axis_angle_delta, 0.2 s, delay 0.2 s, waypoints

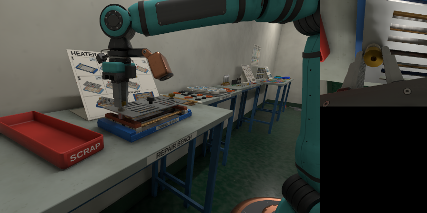R 363 586 100, 0 0 -100, 74 -67 0, 27. Camera -136 673 217, 89 -39 -25, -40 -92 3

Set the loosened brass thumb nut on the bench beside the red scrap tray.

position: 0.0 0.0 1.0; rotation: -0.10 -0.07 0.99 1.1; gripper: 0.0
